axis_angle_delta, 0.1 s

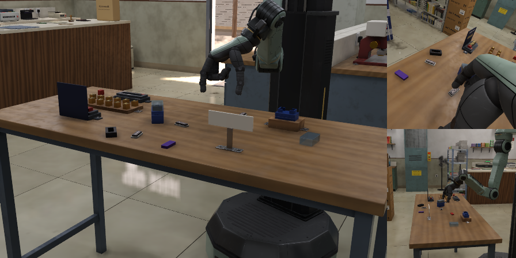R 528 186 131, 28 17 -95, 54 -84 1, 60, tips 20 2 149, 20 109 150, 8 53 89, -13 48 80. Base. Camera 1446 1113 403, -63 -72 -29, -75 66 1

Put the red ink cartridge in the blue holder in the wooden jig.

position: -0.5 -0.3 0.3; rotation: -0.17 0.17 0.97 9.3; gripper: 4.7; thumb: 0.0 1.0 -0.1; index: -0.1 -1.0 -0.4; middle: 0.0 0.0 0.0; ring: 0.0 0.0 0.0
base: 0.0 0.0 0.0
